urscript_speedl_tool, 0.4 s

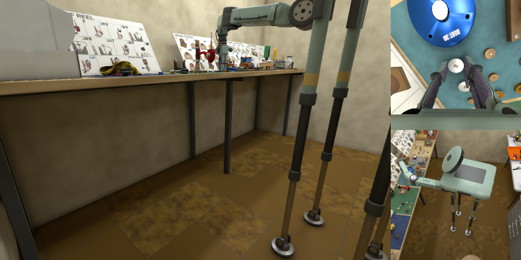R 191 -2 1486, 0 100 0, 41 0 -91, 34. Base. Camera 802, -1 30 95, 100 2 0

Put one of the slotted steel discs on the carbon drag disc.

speedl(in_tool([0.004, 0.003, -0.041, 0.00, 0.00, 0.04]), a=5)
rq_move(190)
set_base([0.000, 0.000, 0.000])
